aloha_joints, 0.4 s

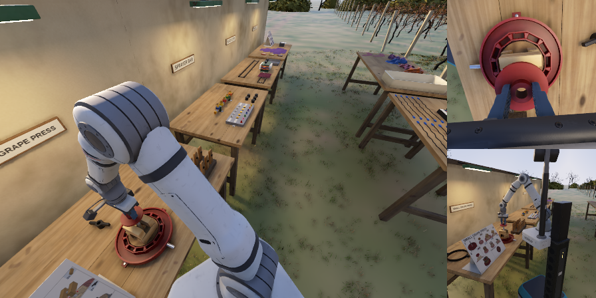R joints -33 29 114 0 36 -94, 463 262 208, 1 0 -100, 80 61 1, 31. Torso joints 605. Base. Camera -3 108 844, 64 -38 -67, -50 -86 0
[-0.578, 0.510, 1.995, -0.005, 0.629, -1.638, 0.28, 0.605, 0.000, 0.000, 0.000]

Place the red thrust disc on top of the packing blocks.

[-0.580, 0.534, 1.990, -0.012, 0.618, -1.640, 0.00, 0.605, 0.000, 0.000, -0.001]
